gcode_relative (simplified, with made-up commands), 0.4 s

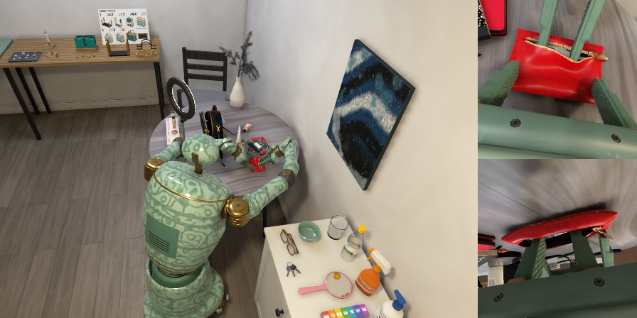R 683 -113 20, -31 63 -71, -89 -45 -1, 32. L 653 -75 20, 42 -64 -64, -84 -54 -1, 93. Base. Camera -612 -643 1306, 65 34 -68, 51 -86 5

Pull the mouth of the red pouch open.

T1 G91 G1 X-3.0 Y6.3 Z2.9 A-0.3 B0.0 C1.0 S32.5
T2 G91 G1 X0.0 Y0.0 Z0.0 A0.0 B0.0 C0.0 S94.9
